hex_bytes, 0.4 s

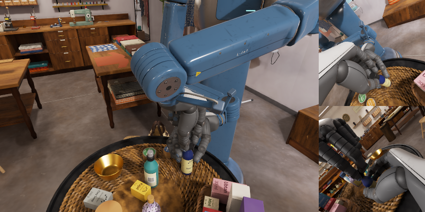R 76 439 444, -24 23 -94, -97 1 25, 29, tips 22 39 177, 34 88 179, 9 89 178, -14 57 93, -30 56 84. L 75 375 436, -1 100 1, -51 0 -86, 16, tips 21 -47 177, 34 -85 179, 9 -85 178, -14 -57 94, -30 -56 85. Camera 1536, -1 51 86, 100 2 0

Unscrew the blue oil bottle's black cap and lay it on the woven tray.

800800800800800800E9C8148D27AB7E87867DC7F87897D88018007BE8078127C9800800800800800800FF481D7047AB7E98747DA8008437D38078007CB8008017CB
